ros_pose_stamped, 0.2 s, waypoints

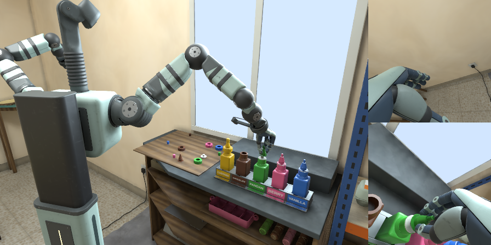R 226 -676 178, 0 0 -100, 75 -66 0, 13, tips 12 25 105, 20 50 106, 5 51 105, -9 36 47. L 441 330 394, 0 0 -100, -99 -17 0, 81, tips 13 10 103, 18 -89 104, 3 -89 105, -11 -90 102. Base. Camera -691 -614 593, 91 26 -32, 27 -96 -2
right_pose: {position: {x: 0.2261, y: -0.6764, z: 0.1777}, orientation: {x: -0.912, y: -0.410, z: 0.000, w: 0.002}}
right_gripper: {position: 0.0130}
right_thumb: {thumb_x: 0.0124, thumb_y: 0.0253, thumb_z: 0.1045}
right_index: {index_x: 0.0201, index_y: 0.0505, index_z: 0.1059}
right_middle: {middle_x: 0.0050, middle_y: 0.0512, middle_z: 0.1053}
right_ring: {ring_x: -0.0086, ring_y: 0.0358, ring_z: 0.0472}
left_pose: {position: {x: 0.4407, y: 0.3297, z: 0.3941}, orientation: {x: -0.765, y: 0.645, z: 0.001, w: 0.001}}
left_gripper: {position: 0.0806}
left_thumb: {thumb_x: 0.0126, thumb_y: 0.0103, thumb_z: 0.1033}
left_index: {index_x: 0.0177, index_y: -0.0890, index_z: 0.1043}
left_middle: {middle_x: 0.0034, middle_y: -0.0895, middle_z: 0.1053}
left_ring: {ring_x: -0.0106, ring_y: -0.0901, ring_z: 0.1021}
base: {forward: 0.0000, left: 0.0000, turn_left: 0.000}

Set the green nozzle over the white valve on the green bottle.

right_pose: {position: {x: 0.2262, y: -0.6766, z: 0.1737}, orientation: {x: -0.912, y: -0.410, z: 0.000, w: 0.002}}
right_gripper: {position: 0.0000}
right_thumb: {thumb_x: 0.0132, thumb_y: 0.0359, thumb_z: 0.1022}
right_index: {index_x: 0.0185, index_y: 0.0436, index_z: 0.1039}
right_middle: {middle_x: 0.0046, middle_y: 0.0479, middle_z: 0.1040}
right_ring: {ring_x: -0.0085, ring_y: 0.0349, ring_z: 0.0479}
left_pose: {position: {x: 0.4405, y: 0.3298, z: 0.3941}, orientation: {x: -0.763, y: 0.646, z: 0.001, w: 0.003}}
base: {forward: 0.0000, left: -0.0001, turn_left: 0.000}
